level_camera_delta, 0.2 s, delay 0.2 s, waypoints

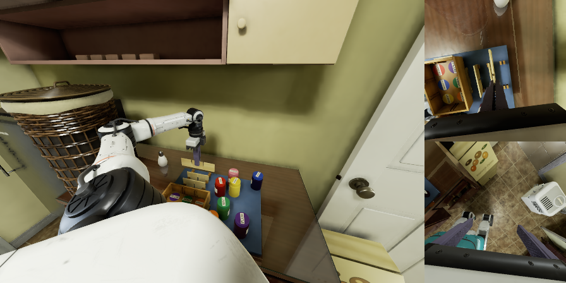R 303 189 -191, 0 100 0, 42 0 -91, 128. L -78 460 600, 0 100 1, 30 -1 96, 3. Base. Head 65 29. Camera 581, 0 48 88, 100 0 0

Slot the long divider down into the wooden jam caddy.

R500500500500500500500 L490505446499501500497 B500500500 E499500
